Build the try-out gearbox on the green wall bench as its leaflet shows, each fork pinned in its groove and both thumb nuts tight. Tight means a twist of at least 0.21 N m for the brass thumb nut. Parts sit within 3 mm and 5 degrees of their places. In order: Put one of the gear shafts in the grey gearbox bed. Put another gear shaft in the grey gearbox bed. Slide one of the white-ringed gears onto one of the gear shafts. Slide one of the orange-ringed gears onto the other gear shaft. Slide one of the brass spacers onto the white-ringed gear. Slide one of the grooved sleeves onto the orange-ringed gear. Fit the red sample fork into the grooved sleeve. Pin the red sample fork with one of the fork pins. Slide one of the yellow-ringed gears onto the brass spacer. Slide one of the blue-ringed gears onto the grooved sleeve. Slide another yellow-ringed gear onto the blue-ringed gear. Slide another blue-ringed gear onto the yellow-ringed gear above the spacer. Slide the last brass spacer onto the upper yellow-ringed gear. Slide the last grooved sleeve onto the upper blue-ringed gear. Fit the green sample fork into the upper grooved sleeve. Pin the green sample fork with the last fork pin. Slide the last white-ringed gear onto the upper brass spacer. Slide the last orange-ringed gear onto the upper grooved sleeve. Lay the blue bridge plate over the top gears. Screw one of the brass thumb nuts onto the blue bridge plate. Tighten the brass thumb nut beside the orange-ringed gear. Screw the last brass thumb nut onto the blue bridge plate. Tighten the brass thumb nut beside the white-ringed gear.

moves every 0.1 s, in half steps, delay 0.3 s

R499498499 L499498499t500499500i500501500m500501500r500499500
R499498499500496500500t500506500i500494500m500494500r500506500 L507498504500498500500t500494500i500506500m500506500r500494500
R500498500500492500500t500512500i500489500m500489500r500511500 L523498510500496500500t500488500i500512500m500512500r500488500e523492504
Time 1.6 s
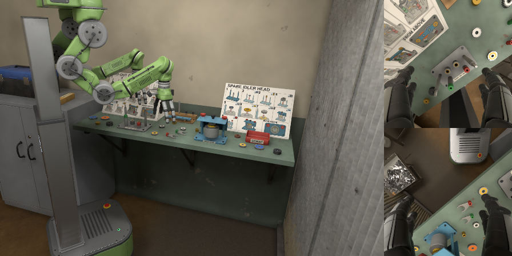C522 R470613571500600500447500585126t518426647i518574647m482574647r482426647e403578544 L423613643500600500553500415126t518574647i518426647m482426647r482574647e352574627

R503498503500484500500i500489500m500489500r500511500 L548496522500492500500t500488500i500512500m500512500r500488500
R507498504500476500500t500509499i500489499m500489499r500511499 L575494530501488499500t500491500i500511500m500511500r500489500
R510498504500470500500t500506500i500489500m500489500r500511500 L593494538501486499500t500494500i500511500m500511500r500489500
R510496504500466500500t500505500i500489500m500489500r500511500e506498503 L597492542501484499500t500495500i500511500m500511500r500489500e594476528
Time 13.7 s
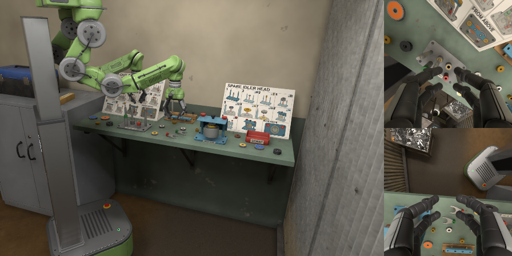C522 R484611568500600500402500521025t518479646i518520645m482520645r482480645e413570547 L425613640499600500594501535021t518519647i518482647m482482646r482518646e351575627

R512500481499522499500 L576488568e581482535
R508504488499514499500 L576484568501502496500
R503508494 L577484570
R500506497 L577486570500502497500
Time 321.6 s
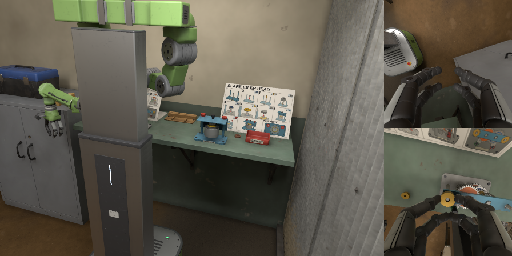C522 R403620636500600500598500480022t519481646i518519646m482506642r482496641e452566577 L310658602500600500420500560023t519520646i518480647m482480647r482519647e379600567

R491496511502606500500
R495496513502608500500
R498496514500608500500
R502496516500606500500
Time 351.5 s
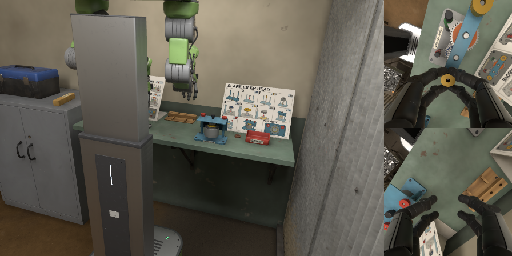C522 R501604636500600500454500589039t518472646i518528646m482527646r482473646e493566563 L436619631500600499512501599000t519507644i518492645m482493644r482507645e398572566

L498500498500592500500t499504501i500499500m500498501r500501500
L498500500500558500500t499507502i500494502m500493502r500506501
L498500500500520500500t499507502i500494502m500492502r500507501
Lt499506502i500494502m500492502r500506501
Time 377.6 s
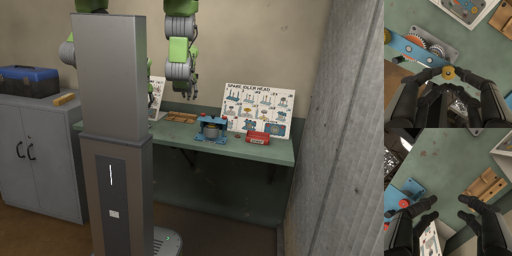C522 R501604636500600500454500589039t518472646i518528646m482527646r482473646e493567563 L436620628500600500599500515021t519519646i518482645m482495645r482505645e396566562

L501498490
Li501533483
Lt499482493i501525489m500524486r500476486
Lt500494498i500509497m500509496r500491496
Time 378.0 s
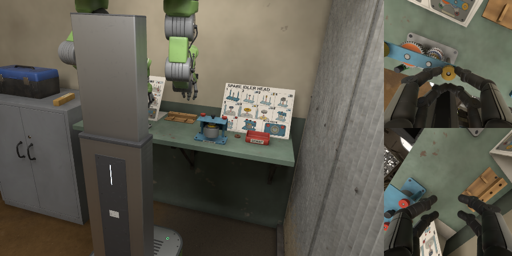C522 R501604636500600500454500589039t518472646i518528646m482527646r482473646e493567563 L436620628500600501600500504020t520519646i518482645m482495645r482505645e396566561

Lt500501500i500499500m500499500r500501500
Lt500501500r500501500
Lt499502500i500499500m500499500r500502500
Lt499502500i500499500m500499500r500502500
Lt499505500i500495500m500493500r500507500
Lt499509500i500490500m500484500r500516501
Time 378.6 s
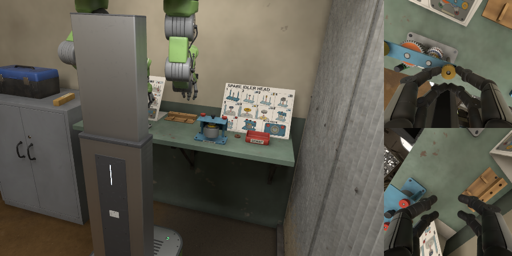C522 R501604636500600500454500589039t518472646i518528646m482527646r482473646e493567563 L436620627500600501600500503025t520521646i518480646m482493646r482507646e396566561

Lt499507500m500482500r500516501
Lt499502500i500496500r500513500
Lt500498500i500501500r500507500
Lt500497500i500504500
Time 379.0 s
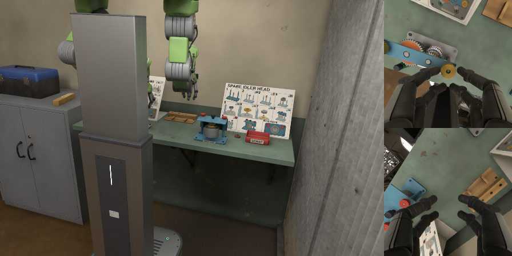C522 R501604636500600500454500589039t518472646i518528646m482527646r482473646e493567564 L436620627500600500600500503035t519526646i518475646m482488646r482513646e396566561

hold
hold
hold
L504500500500458500500e503500506
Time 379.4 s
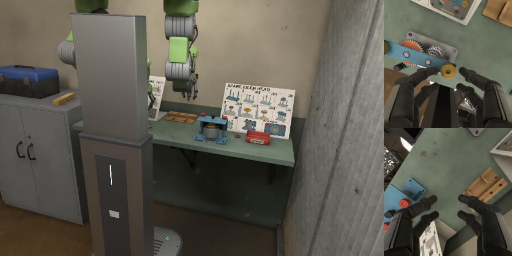C522 R501604636500600500454500589039t518472646i518528646m482527646r482473646e493567564 L436620627500600500600500503040t519528647i518472646m482474646r482526646e396566561

L510500501500418500500
L513500505500404500500
L513498507500408500500
L508498503500442498500
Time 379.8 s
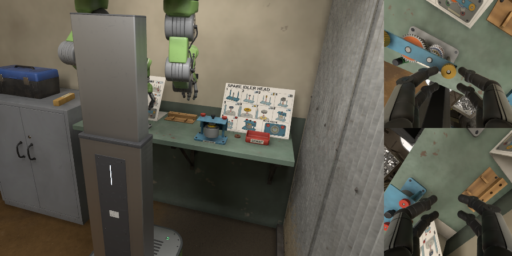C522 R501604636500600500454500589039t518472646i518528646m482527646r482473646e493567564 L437620627500600500594500533037t519527646i518474646m482474646r482526646e396566562

Lt500497500i500502500m500502500r500498500
Lt500495500i500504500m500504500r500496500
hold
Lt500495500i500504500m500504500r500496500
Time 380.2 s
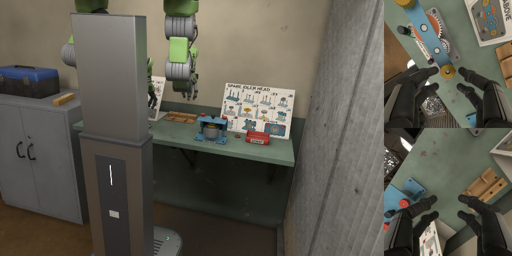C522 R501604636500600500454500589039t518472646i518528646m482527646r482473646e493567564 L439620628500600500571500570037t519527646i518474646m482474646r482526646e398568564

Lt500495500i500504500m500504500r500496500
Lt500495500m500504500r500496500
Lt500501500i500499500m500504500r500496500
Lm500504500r500496500
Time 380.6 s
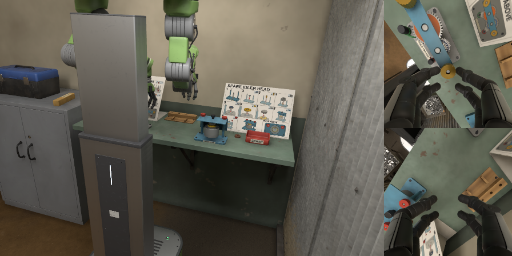C522 R501604636500600500454500589039t518472646i518528646m482527646r482473646e493567564 L439620628500600500572500570027t519521647i518478646m482478646r482522646e398569564

Lm500504500r500496500
Lm500504500r500496500
Lm500504500r500496500
Lm500504500r500496500
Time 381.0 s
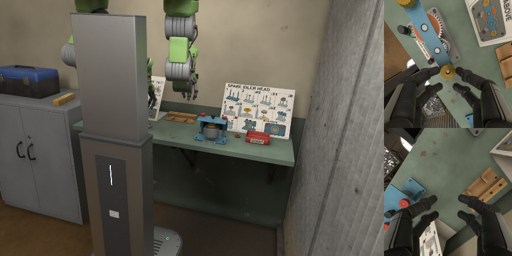C522 R501604636500600500454500589039t518472646i518528646m482527646r482473646e493567564 L439620628500600500572500570029t519522647i518477646m482483646r482517646e398569564

Lm500504500r500496500
Lm500504500r500496500
Lm500504500r500496500
Lm500504500r500495500
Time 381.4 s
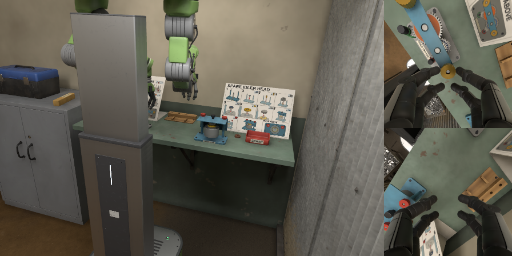C522 R501604636500600500454500589039t518472646i518528646m482527646r482473646e493567564 L439620628500600500572500570029t519522647i518477646m482487646r482513646e398569564

Lm500504500r500495500
Lm500504500r500495500
Lt500499500m500501500r500499500
Lt500489497i500514496m500513494r500487494
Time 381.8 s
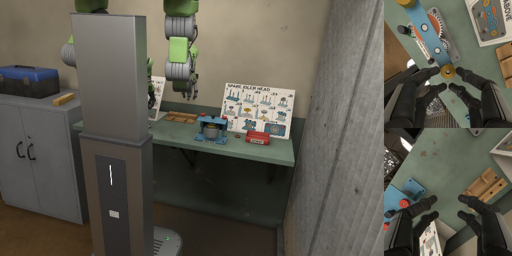C522 R501604636500600500454500589039t518472646i518528646m482527646r482473646e493567564 L439620628500600500572500570029t519522647i518477646m482492646r482508647e398569564

Lt500497500i500502500m500503500r500497500
Lt500498499m500502499r500497499
Lt500489496i500515495m500515492r500484492
Lt500480491i500528487m500528483r500472482
L500500496500502500500t500475489i500534483m500533478r500466477
L497498494500514500500t500476489r500467478
L497498494500526500500r500467478
L497498492500530500500
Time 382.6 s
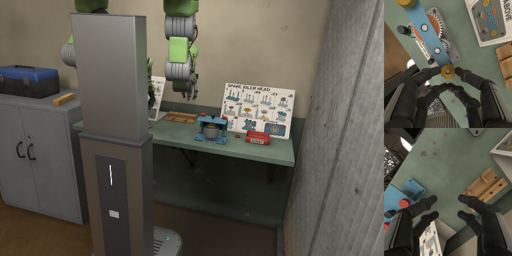C522 R501604636500600500454500589039t518472646i518528646m482527646r482473646e493567564 L439620628500600500572500570022t519519646i518480646m482495646r482505646e398569564

L497498492500530500500
L497498494500520500500
L499498494
hold
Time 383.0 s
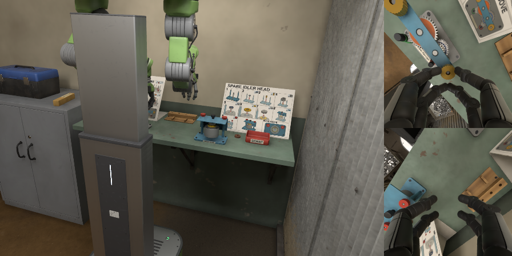C522 R501604636500600500454500589039t518472646i518528646m482527646r482473646e493567564 L438620628500600500583500556021t520518646i518481645m482495646r482504646e397568563

hold
L499498492500514500500
L497498492500528500500
L497498492500534500500
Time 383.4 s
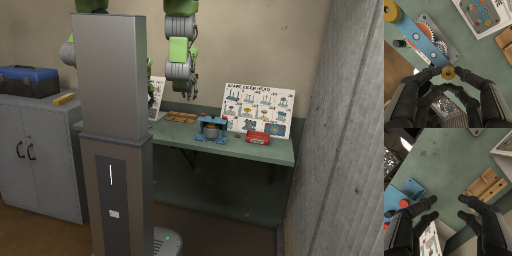C522 R501604636500600500454500589039t518472646i518528646m482527646r482473646e493567563 L438620628500600500586500551021t520518646i518481645m482495646r482504646e397568563

L497498490500532500500
L501498488500520500500t498477489i501530485
R501498494 Li501529486
Li501529486
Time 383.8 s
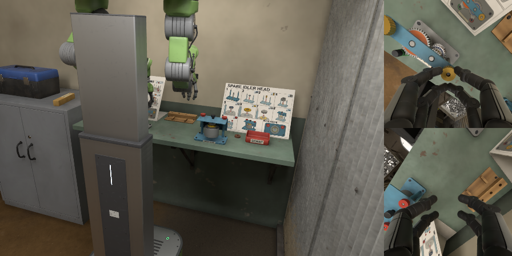C522 R501604636500600500454500589039t518472646i518528646m482527646r482473646e493567563 L437620628500600500594500534019t520518646i518483645m482495646r482504646e397567562

Li502529486
Lt499482492i501522490m500525485r500474484
Lt499494498i500508498m500509496r500491496
Lt500501500i500499500m500499500r500501500
Lt500501500m500499500r500501500
Lt500501500i500499500m500499500r500501500
Lt500501499i500499499m500498499r500502499
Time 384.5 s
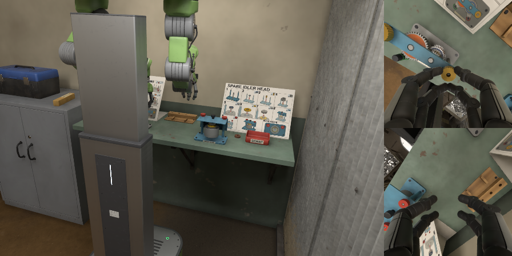C522 R501604636500600500454500589039t518472646i518528646m482527646r482473646e493567563 L436620628500600501596500529019t520518646i518483645m482495646r482505646e396567562

L500500498t499504500i500496500m500493500r500506500
Lt498510499i500490500m500483500r500516500
Lt498510500i500489501m500483501r500518501
Lt499505500i500494501r500514500
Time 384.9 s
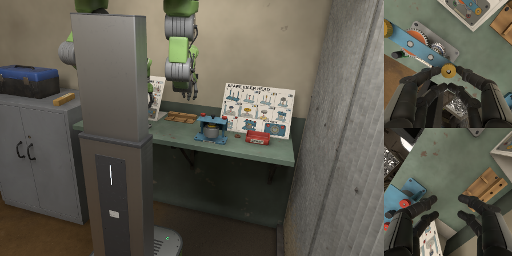C522 R501604635500600500454500589039t518472646i518528646m482527646r482473646e493567563 L437620627500600500596500528027t520522646i518479646m482492646r482507646e396567562

Lt500498501i500500501
Lt500495500i500503500
Lt500496500i500504500
Lm500499500
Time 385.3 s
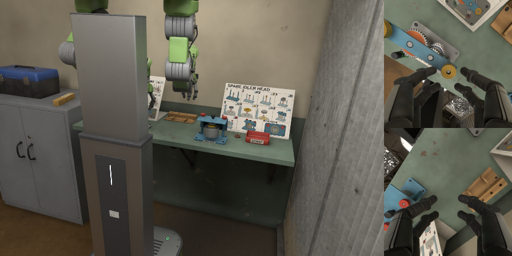C522 R501604636500600500454500589039t518472646i518528646m482527646r482473646e493567563 L437620627500600500596500528046t519531646i518469646m482475647r482524647e396567562

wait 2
L502498496
L501498494t500498500i500502500m500503500r500498500
Lt500495500i500505500m500505500r500495500
Lm500505500
